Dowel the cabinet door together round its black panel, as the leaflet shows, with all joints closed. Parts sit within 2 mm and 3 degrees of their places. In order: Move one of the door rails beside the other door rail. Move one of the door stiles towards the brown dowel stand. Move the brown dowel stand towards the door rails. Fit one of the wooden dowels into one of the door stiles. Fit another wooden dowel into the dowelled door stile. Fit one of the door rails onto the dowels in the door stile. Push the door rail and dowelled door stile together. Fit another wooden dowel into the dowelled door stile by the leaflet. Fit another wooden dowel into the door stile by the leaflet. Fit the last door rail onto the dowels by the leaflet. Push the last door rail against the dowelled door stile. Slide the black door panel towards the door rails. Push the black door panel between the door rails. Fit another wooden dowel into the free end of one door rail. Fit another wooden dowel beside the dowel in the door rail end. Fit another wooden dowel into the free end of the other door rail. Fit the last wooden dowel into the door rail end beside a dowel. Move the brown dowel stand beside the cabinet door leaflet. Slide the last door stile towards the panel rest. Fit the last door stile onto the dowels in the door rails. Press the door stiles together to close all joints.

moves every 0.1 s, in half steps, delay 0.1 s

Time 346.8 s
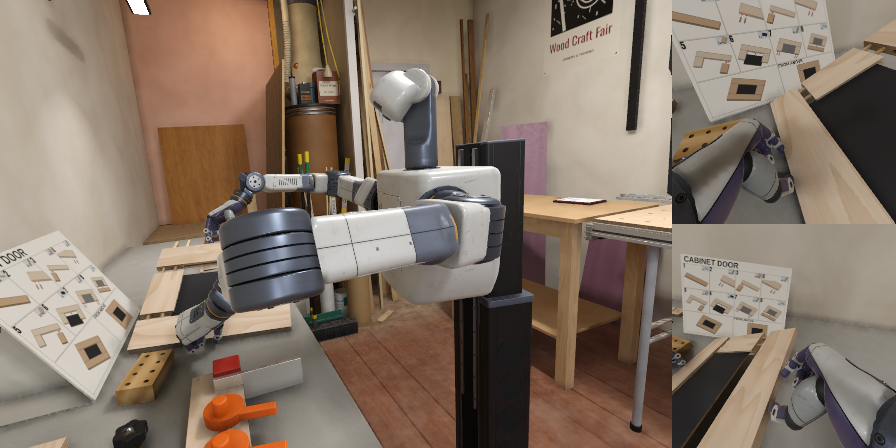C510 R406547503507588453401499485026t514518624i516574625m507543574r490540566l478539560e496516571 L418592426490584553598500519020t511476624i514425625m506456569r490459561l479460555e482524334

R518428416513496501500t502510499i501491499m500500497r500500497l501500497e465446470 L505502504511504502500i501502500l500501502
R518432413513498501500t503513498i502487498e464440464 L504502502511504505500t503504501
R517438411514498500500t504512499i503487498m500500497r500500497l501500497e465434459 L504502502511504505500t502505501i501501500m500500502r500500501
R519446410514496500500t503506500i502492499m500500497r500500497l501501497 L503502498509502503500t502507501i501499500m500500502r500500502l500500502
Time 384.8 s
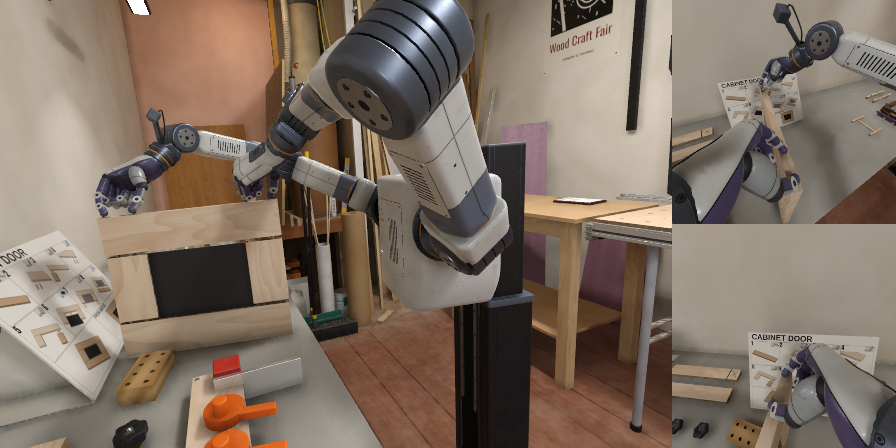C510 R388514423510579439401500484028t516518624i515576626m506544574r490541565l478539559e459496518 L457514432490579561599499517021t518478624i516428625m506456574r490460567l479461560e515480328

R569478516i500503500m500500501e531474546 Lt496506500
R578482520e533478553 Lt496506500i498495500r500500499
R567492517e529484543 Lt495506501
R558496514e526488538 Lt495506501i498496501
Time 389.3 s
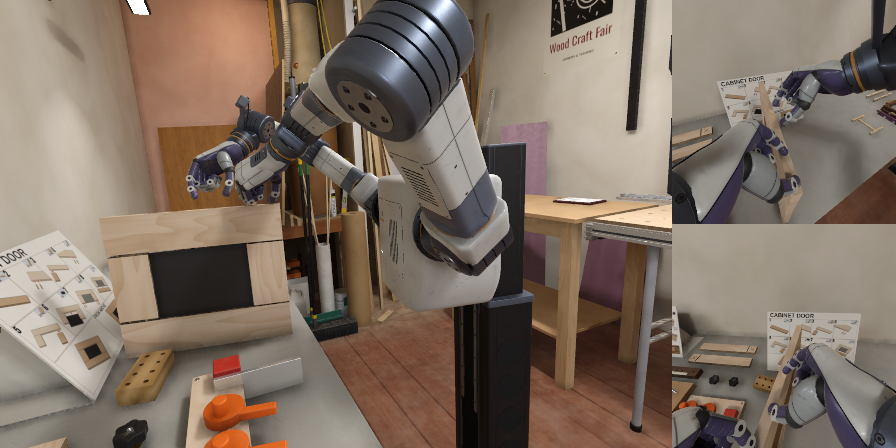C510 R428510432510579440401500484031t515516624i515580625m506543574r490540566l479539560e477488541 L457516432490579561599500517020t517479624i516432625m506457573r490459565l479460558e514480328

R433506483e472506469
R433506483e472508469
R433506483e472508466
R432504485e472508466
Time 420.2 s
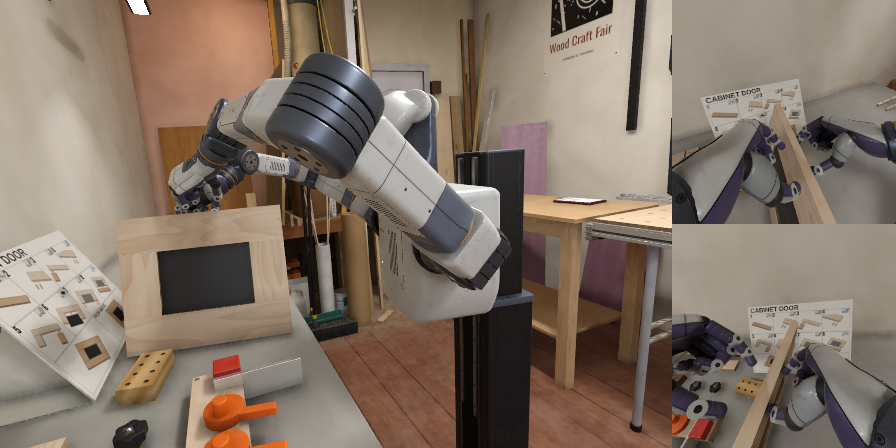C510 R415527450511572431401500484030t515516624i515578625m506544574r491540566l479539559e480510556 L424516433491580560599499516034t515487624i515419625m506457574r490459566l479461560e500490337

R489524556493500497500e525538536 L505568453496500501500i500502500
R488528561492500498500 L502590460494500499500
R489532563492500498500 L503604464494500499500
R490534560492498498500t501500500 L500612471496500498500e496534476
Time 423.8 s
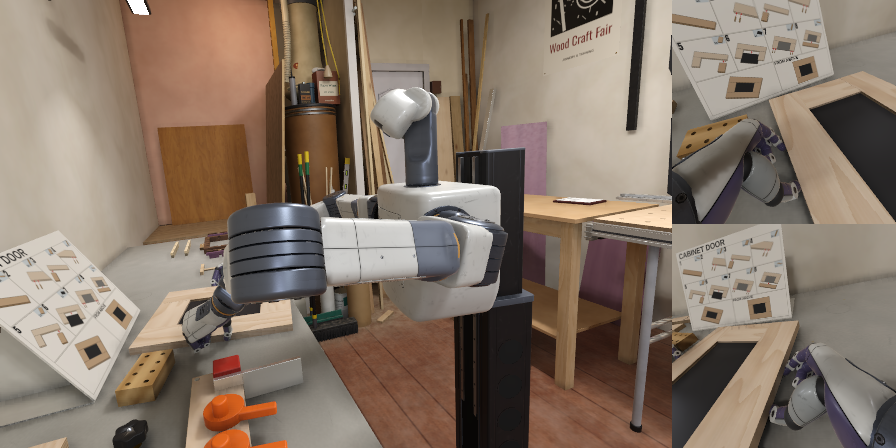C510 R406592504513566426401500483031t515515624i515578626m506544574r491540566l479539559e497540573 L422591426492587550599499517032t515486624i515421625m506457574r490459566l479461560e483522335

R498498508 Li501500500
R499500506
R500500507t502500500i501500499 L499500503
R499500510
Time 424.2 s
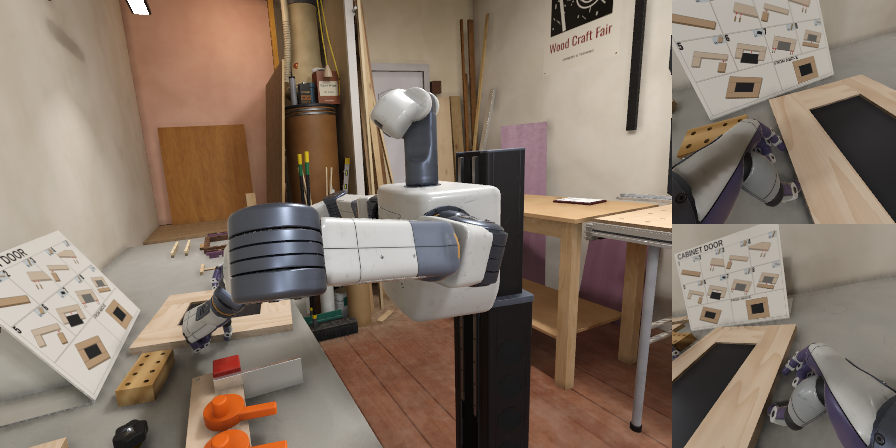C510 R405592506513566426401500483031t515515624i515578626m506544574r491540566l479539559e498541573 L422591426492587550599499517032t515485624i515421625m506457574r490459566l479461560e483522335

R498500511
Rt499500500i499501500
Lt502500501
hold
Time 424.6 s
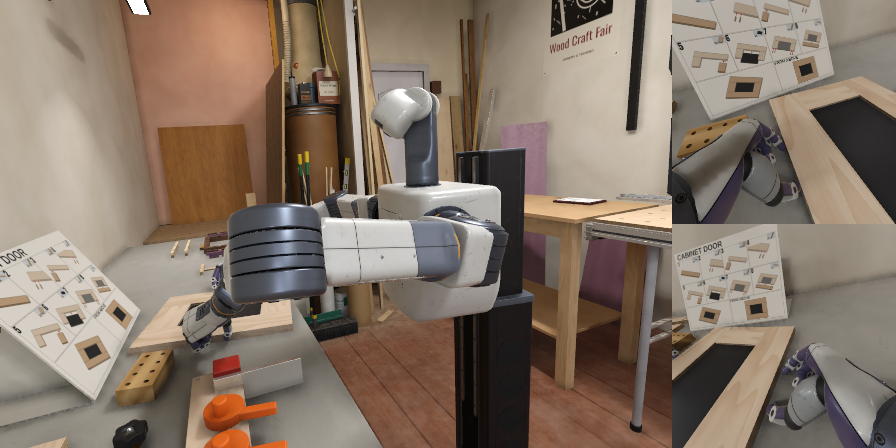C510 R405592507513566426401500483032t515515624i515579625m506544574r491540566l479539559e498541573 L422591426492587549599499517032t514485625i515421625m506457574r490459566l479461560e483522336

hold
Lt502501500
hold
R499502503
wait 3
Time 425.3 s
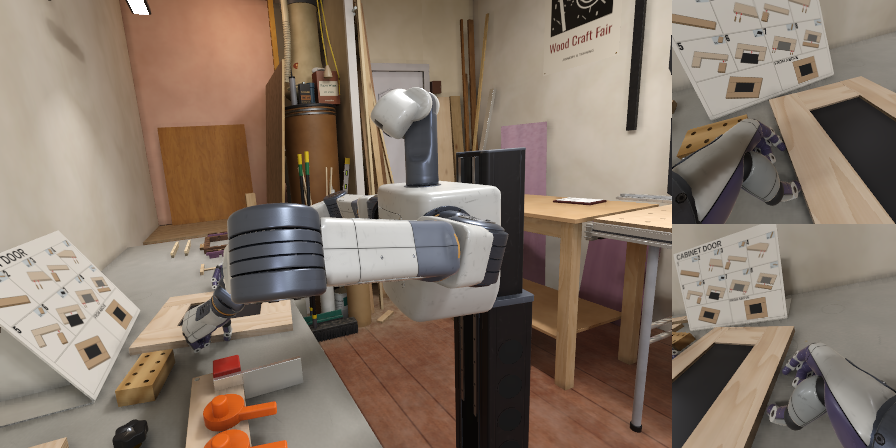C510 R405592507513566426401500483032t515515624i515579625m506544574r491540566l479539559e498541573 L422591426492587549599499517032t515486625i515421625m506457574r490459566l479461560e483522336

R497480514511500502500 L503482491t503501499
R496458527525500505500 L504462481498500501500
R497434528533500506500 L505436475492500498500t501500500e525442495
R497422521536500507500e509476503 L504422478483500497500t499500500e526422507
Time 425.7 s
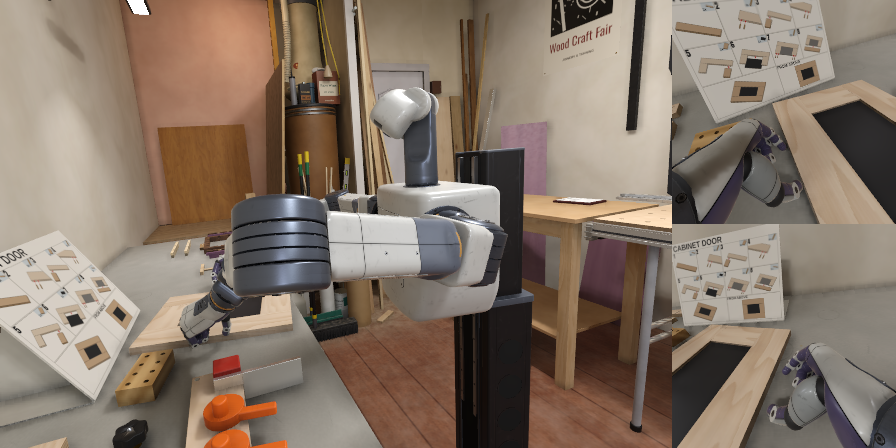C510 R404585512511576436401500483032t515515624i515579625m506544574r491540566l479539559e500538574 L423585423493588548599499517033t517486624i516421625m506457574r490459566l479461560e486516334

R496414515535500505500 L503414483481500496500t498499500e526418517
R496414512533500506500 L501416487481500496500e524428518
R499436506527500504500 L502436492483500497500e517448515
R499458503518500502500 L501458494489500498500e511468512
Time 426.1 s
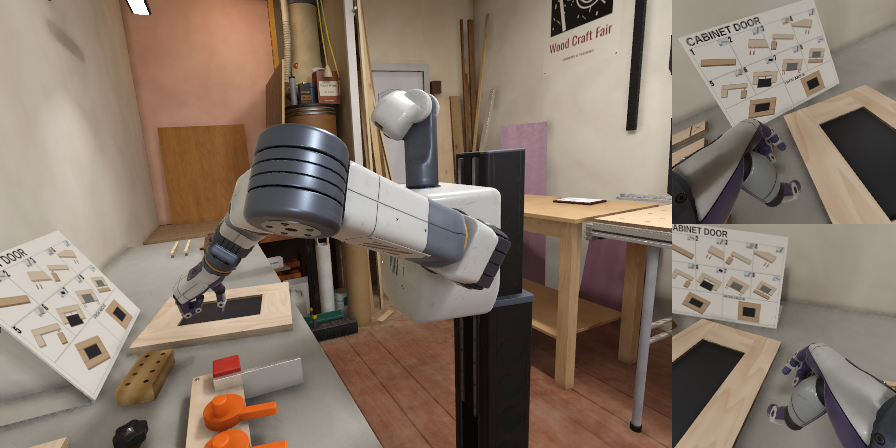C510 R404568515507590456401500483032t515515624i515579625m506544574r491540566l479539559e500534574 L424568420495593535599499517032t515486624i516421625m506457574r490459566l479461560e491502337

R498480501
R498494501503500501500 L499494498
L500500500
hold
hold
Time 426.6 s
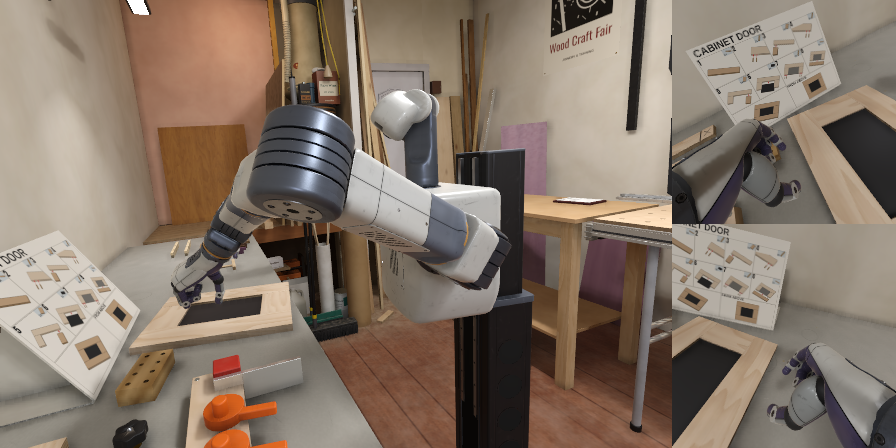C510 R404567515507591458401500483032t515515624i515579625m506544574r491540566l479539559e499533573 L423566420495594534599499517032t515486624i516421625m506457574r490459566l479461560e491500337

hold
hold
L501500502
hold
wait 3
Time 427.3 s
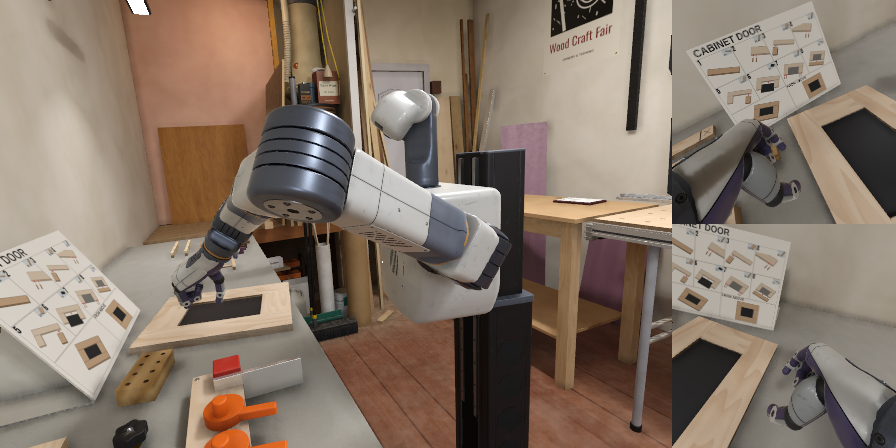C510 R404567515507591458401500483032t515515624i515579625m506544574r491540566l479539559e499533573 L424566420495594534599499517032t515486624i516421625m506457574r490459566l479461560e491500337

hold
hold
hold
hold
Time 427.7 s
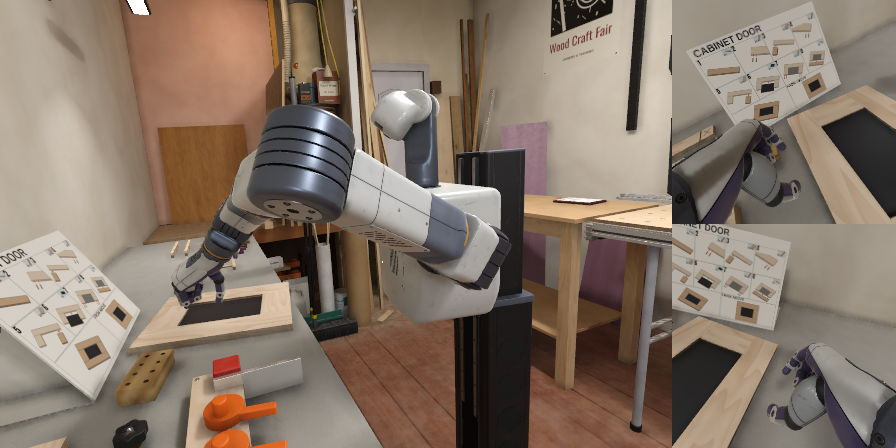C510 R404567515507591458401500483032t515515624i515579625m506544574r491540566l479539559e499533573 L424566420495594534599499517032t515486624i516421625m506457574r490459566l479461560e491500337

hold
hold
hold
hold
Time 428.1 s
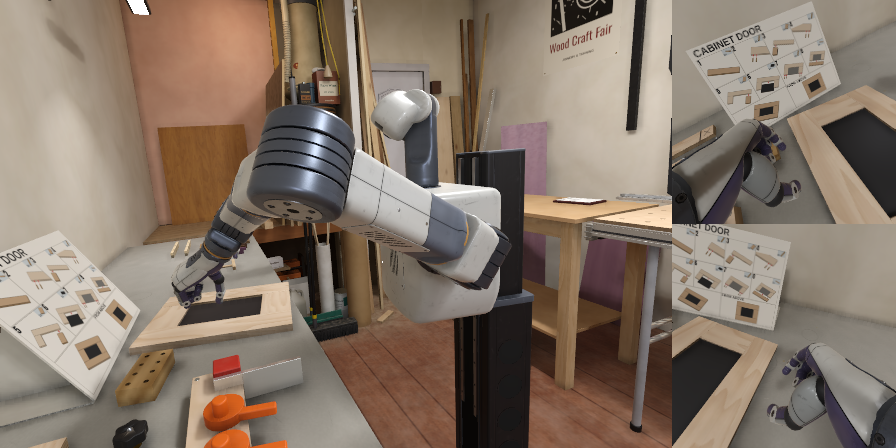C510 R404567515507591458401500483032t515515624i515579625m506544574r491540566l479539559e499533573 L424566420495594534599499517032t515486624i516421625m506457574r490459566l479461560e491500337

done
